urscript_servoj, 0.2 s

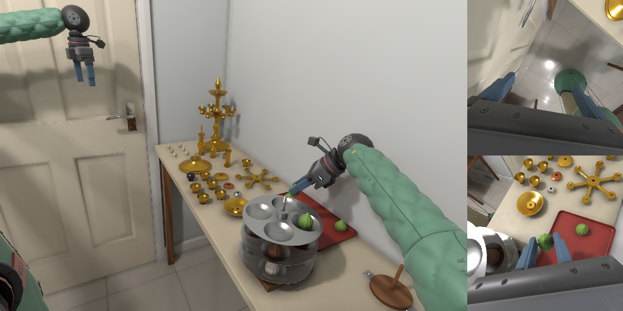R joints 100 53 -93 92 -47 78 -68, 802 -230 128, -17 62 -77, 96 27 0, 31. L joints 13 117 11 110 124 -102 24, 512 559 358, 0 0 -100, 0 -100 0, 110. Torso joints 490. Base. Camera 161 -530 521, 69 60 -40, 68 -73 6
servoj([1.7415, 0.9169, -1.6216, 1.6073, -0.8275, 1.3663, -1.1945]) # right
rq_move(182) # right
servoj([0.2347, 2.0359, 0.1942, 1.9251, 2.1631, -1.7874, 0.4131]) # left
rq_move(0) # left
set_torso([0.490])
set_base([0.000, 0.000, 0.0000])

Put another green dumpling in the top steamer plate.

servoj([1.7870, 0.9622, -1.6108, 1.6658, -0.8056, 1.3922, -1.1539]) # right
rq_move(183) # right
servoj([0.2366, 2.0321, 0.1908, 1.9309, 2.1597, -1.7845, 0.4162]) # left
set_torso([0.493])
set_base([0.000, 0.000, 0.0003])
